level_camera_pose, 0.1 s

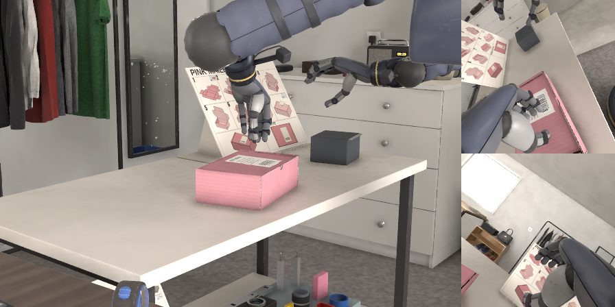R 222 186 1653, -68 67 31, -61 -74 28, 60, tips 15 9 124, 21 84 126, 4 84 125, -13 85 122, -28 87 109. L 62 264 1449, 2 99 -14, -36 -12 -92, 33, tips 15 -24 124, 21 -71 126, 4 -73 126, -13 -70 122, -28 -72 110. Base. Camera 413, 0 21 98, 100 0 0
R556546663432567531439426528060t500500500i500500500m500500500r500500500l500500500 L516566612502599486464488408033t500500500i500500500m500500500r500500500l500500500 B500500500

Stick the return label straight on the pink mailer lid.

R555547664432567531439426528060 L512562605502599486464487408038t500504500i500497500m500499499r500496500l500496500
